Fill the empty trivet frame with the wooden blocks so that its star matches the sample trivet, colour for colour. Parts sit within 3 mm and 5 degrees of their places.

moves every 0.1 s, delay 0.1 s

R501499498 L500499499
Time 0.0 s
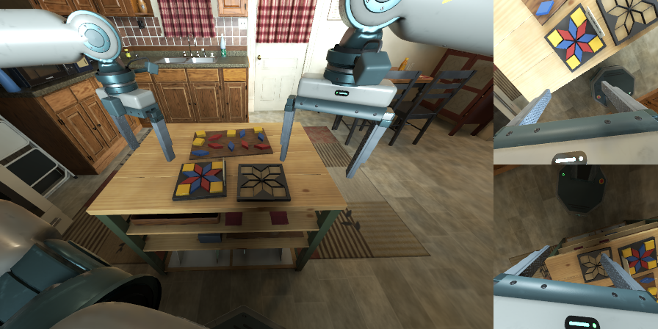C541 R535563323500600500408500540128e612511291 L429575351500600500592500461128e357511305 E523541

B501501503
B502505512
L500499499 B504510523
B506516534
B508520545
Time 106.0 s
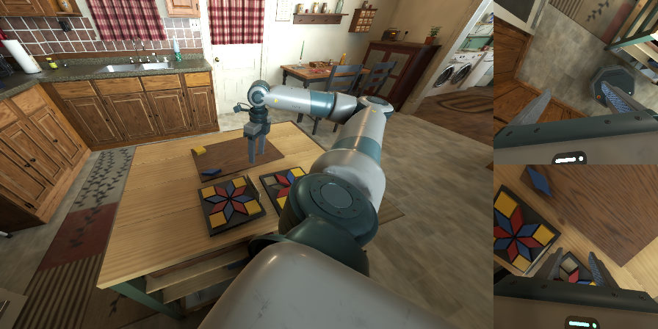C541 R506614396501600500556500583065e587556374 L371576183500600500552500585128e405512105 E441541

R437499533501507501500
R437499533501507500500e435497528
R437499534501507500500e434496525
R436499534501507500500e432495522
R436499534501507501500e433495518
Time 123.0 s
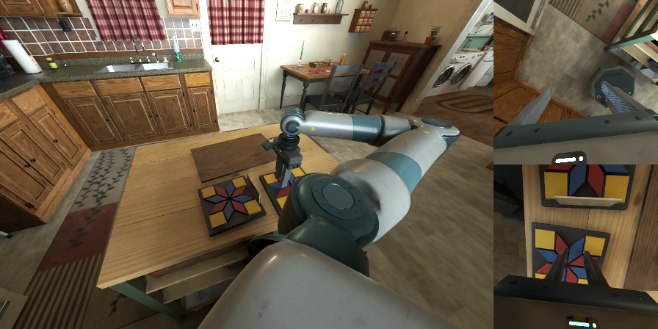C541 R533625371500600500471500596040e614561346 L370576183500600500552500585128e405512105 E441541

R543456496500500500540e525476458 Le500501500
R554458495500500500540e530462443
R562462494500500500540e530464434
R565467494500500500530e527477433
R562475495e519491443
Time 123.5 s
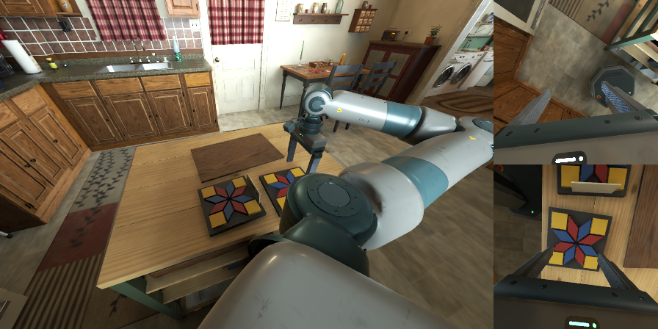C541 R549609370499600500471500596121e623553330 L370576183500600500552500585128e405512105 E441541

R554482496
R542490497500500499500
R530494497
hold
R509498499
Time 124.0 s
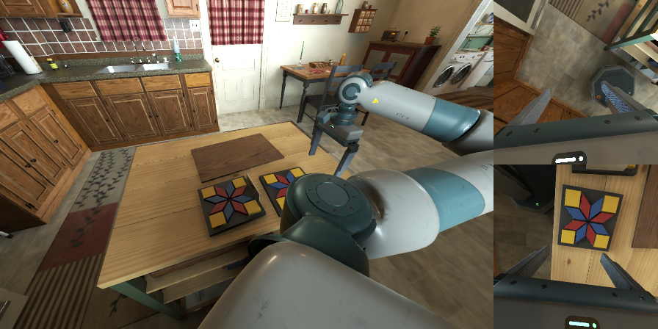C541 R568602368499600500470500595128e629551311 L370576183500600500552500585128e405512105 E441541

hold
hold
hold
hold
hold
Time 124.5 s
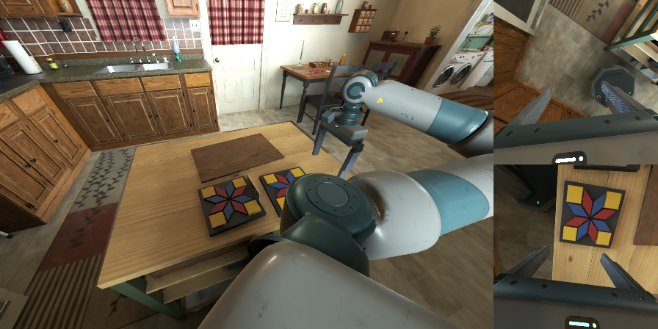C541 R571601368500600500470500596128e629551309 L370576183500600500552500585128e405512105 E441541

hold
hold
hold
hold
hold
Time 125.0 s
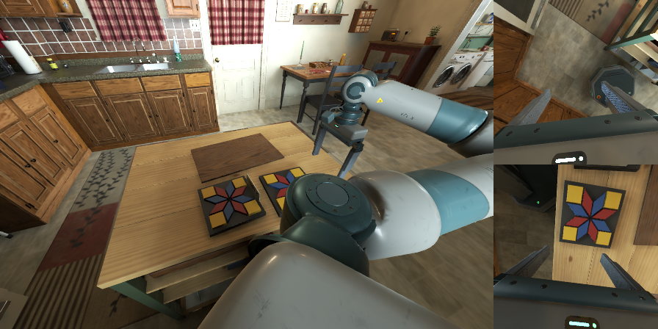C541 R571601368500600500470500596128e629551309 L370576183500600500552500585128e405512105 E441541

done
